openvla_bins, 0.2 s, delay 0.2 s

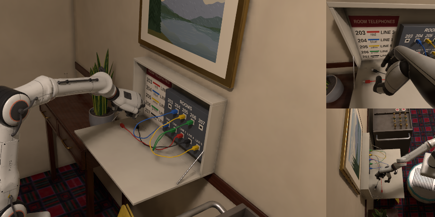R -171 12 1525, -18 51 84, 97 -3 23, 23, tips 24 35 155, 24 97 156, 9 62 105, -14 57 94, -30 55 85. Base. Camera 821, 7 -89 -44

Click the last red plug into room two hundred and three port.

117 138 148 129 108 118 42 128 128 128 128 128 128 128 128 128 128 128 128 128 128 128 128 128 128
